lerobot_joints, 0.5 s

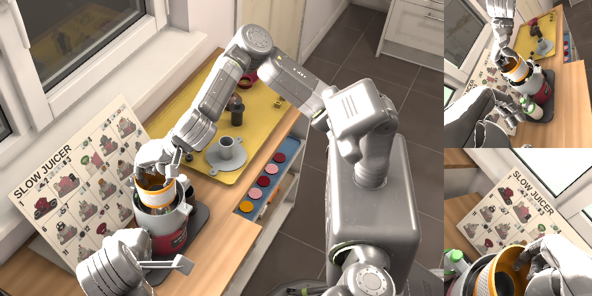R joints 126 20 -98 99 80 -85 87, 510 -23 1052, 0 -1 -100, 99 -13 0, 24, tips 15 18 124, 19 71 125, 7 43 74, -10 40 66, -22 39 60. L joints 102 49 -48 82 114 -107 -31, 460 261 1153, 0 -1 -100, -20 98 -1, 32, tips 15 -23 124, 24 -70 125, 6 -70 125, -10 -40 66, -22 -39 59. Torso joints 221. Base. Camera 261 667 1957, 8 -67 -74, -99 -13 0
{"right_j1.pos": 126.0, "right_j2.pos": 19.8, "right_j3.pos": -98.3, "right_j4.pos": 99.5, "right_j5.pos": 80.4, "right_j6.pos": -85.2, "right_j7.pos": 86.7, "right_grip.pos": 25, "right_thumb_x.pos": 14.6, "right_thumb_y.pos": 18.4, "right_thumb_z.pos": 123.9, "right_index_x.pos": 19.2, "right_index_y.pos": 71.2, "right_index_z.pos": 125.1, "right_middle_x.pos": 6.6, "right_middle_y.pos": 43.4, "right_middle_z.pos": 73.8, "right_ring_x.pos": -9.6, "right_ring_y.pos": 40.0, "right_ring_z.pos": 65.8, "right_little_x.pos": -21.6, "right_little_y.pos": 38.9, "right_little_z.pos": 59.9, "left_j1.pos": 101.7, "left_j2.pos": 49.1, "left_j3.pos": -47.5, "left_j4.pos": 81.6, "left_j5.pos": 113.6, "left_j6.pos": -106.9, "left_j7.pos": -31.3, "left_grip.pos": 33, "left_thumb_x.pos": 15.0, "left_thumb_y.pos": -23.4, "left_thumb_z.pos": 124.1, "left_index_x.pos": 23.9, "left_index_y.pos": -69.9, "left_index_z.pos": 125.2, "left_middle_x.pos": 6.4, "left_middle_y.pos": -70.0, "left_middle_z.pos": 124.9, "left_ring_x.pos": -10.0, "left_ring_y.pos": -40.2, "left_ring_z.pos": 66.0, "left_little_x.pos": -21.7, "left_little_y.pos": -39.4, "left_little_z.pos": 59.5, "t1.pos": 221.2, "forward.pos": 0.0, "left.pos": 0.0, "turn_left.pos": 0.0}

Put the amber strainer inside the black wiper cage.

{"right_j1.pos": 126.0, "right_j2.pos": 20.2, "right_j3.pos": -98.3, "right_j4.pos": 99.8, "right_j5.pos": 80.3, "right_j6.pos": -85.2, "right_j7.pos": 86.7, "right_grip.pos": 49, "right_thumb_x.pos": 13.1, "right_thumb_y.pos": 2.2, "right_thumb_z.pos": 123.0, "right_index_x.pos": 19.6, "right_index_y.pos": 85.0, "right_index_z.pos": 125.1, "right_middle_x.pos": 6.6, "right_middle_y.pos": 43.4, "right_middle_z.pos": 73.8, "right_ring_x.pos": -9.6, "right_ring_y.pos": 40.0, "right_ring_z.pos": 65.8, "right_little_x.pos": -20.7, "right_little_y.pos": 39.2, "right_little_z.pos": 60.1, "left_j1.pos": 101.7, "left_j2.pos": 49.1, "left_j3.pos": -47.5, "left_j4.pos": 81.6, "left_j5.pos": 113.6, "left_j6.pos": -106.9, "left_j7.pos": -31.3, "left_grip.pos": 33, "left_thumb_x.pos": 14.8, "left_thumb_y.pos": -23.5, "left_thumb_z.pos": 124.1, "left_index_x.pos": 23.9, "left_index_y.pos": -69.9, "left_index_z.pos": 125.2, "left_middle_x.pos": 6.4, "left_middle_y.pos": -70.0, "left_middle_z.pos": 124.9, "left_ring_x.pos": -10.1, "left_ring_y.pos": -40.2, "left_ring_z.pos": 66.2, "left_little_x.pos": -21.0, "left_little_y.pos": -39.4, "left_little_z.pos": 58.8, "t1.pos": 221.3, "forward.pos": 0.1, "left.pos": 0.0, "turn_left.pos": 0.0}
